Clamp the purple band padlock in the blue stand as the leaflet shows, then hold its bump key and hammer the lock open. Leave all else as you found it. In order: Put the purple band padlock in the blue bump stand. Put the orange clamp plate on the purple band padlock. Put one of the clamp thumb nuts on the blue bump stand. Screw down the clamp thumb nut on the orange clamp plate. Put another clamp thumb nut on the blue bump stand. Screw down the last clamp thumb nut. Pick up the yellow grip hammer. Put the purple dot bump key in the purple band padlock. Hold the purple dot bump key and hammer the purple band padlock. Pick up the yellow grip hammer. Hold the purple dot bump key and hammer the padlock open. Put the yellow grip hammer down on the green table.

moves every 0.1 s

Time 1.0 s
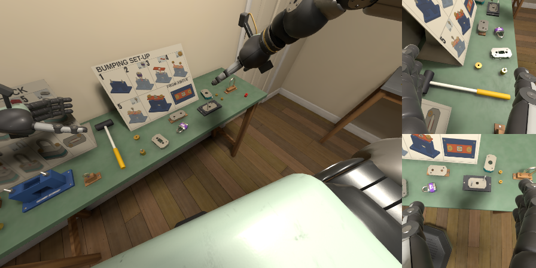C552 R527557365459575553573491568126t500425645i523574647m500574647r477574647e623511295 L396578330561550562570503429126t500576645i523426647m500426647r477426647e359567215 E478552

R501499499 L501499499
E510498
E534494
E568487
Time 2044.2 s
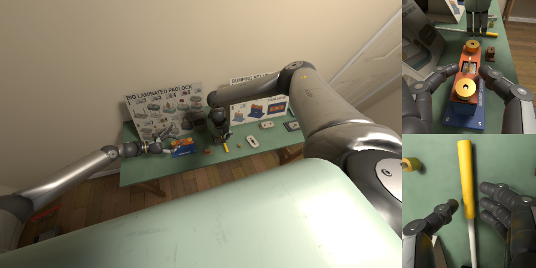C558 R535678352523597496405521477028t500476645i523523647m500522646r477523646e573564339 L469660336589531533533503406026t500523645i523399631m500479647r477397629e377597250 E484558

R504501499504499511500t500506498i500497499m500497499r500497499
R503502499504499511500t500501500i500499500m500500501r500499500
R503501498504499510500m500500501r500499500
R502500499504499509500t500498501
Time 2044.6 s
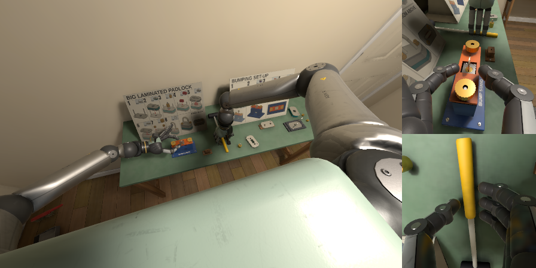C558 R536679352508600502403508476026t500478644i523521647m500522647r477522646e586563335 L469660336589531533533503406026t500523645i523399631m500479647r477397629e377597250 E484558

R502501499503499508500
R502502499502499507500
R501505498501500505500m500500499
R501507499
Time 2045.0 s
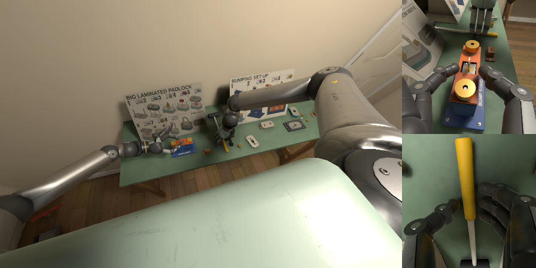C558 R536681351500600504403501475026t500477645i523521647m500522647r477521646e594564332 L469660336589531533533503406026t500523645i523399631m500479647r477397629e377597250 E484558

R501505499501500501500
R500502499
hold
hold
Rt500503500i500497500m500497500r500497500
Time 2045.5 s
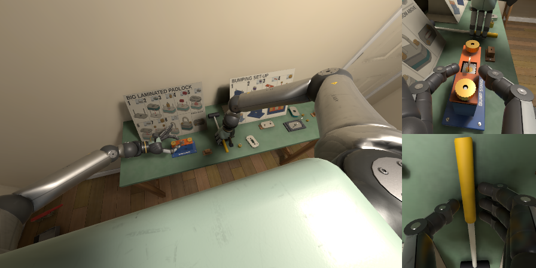C558 R536682352499600505403500475026t500477645i523521646m500522646r477521646e594565331 L469660336589531533533503406026t500523645i523399631m500479647r477397629e377597250 E484558

Rt500505500i500495500m500496500r500496500
Rr500496500
Rt500505500i500495500m500496500r500496500
Rt500505500i500495500m500496500r500496500
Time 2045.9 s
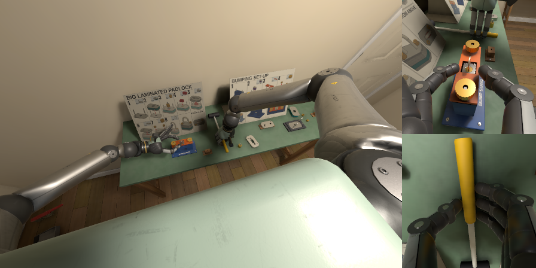C558 R536682352499600505403500475017t500482645i523517646m500517646r477517646e594565331 L469660336589531533533503406026t500523645i523399631m500479647r477397629e377597250 E484558

Rt500505500i500495500m500496500r500496500
Rt500499500i500499500m500496500r500500501
Rt500505498i500498499m500499499r500498499
Rt500514494i500493497m500495498r500493497
Rt500522489i500489496m500491496r500489495
Rt500523489i500488496m500489496r500488496
hold
Rt500521490m500489496r500488496
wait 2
